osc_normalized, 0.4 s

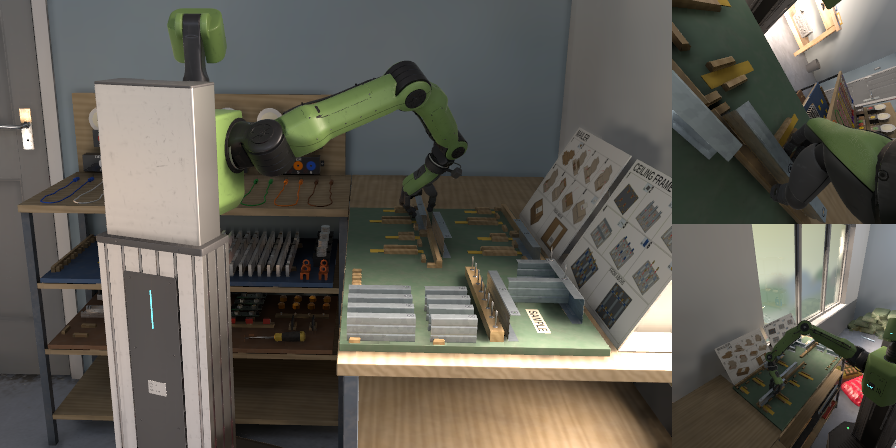R 519 -403 52, 47 -3 -88, -32 93 -20, 29, tips 14 23 124, 22 68 125, 3 67 125, -10 42 60. Base. Camera -1392 -905 579, 89 35 -28, 37 -93 0

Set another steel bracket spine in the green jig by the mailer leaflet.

[-0.006, 0.023, 0.011, 0.021, 0.007, 0.002, 0.30, 0.002, 0.011, 0.003, 0.000, 0.000, 0.000, 0.014, 0.001, -0.001, 0.000, -0.010, 0.031, 0.000, 0.000, 0.000]
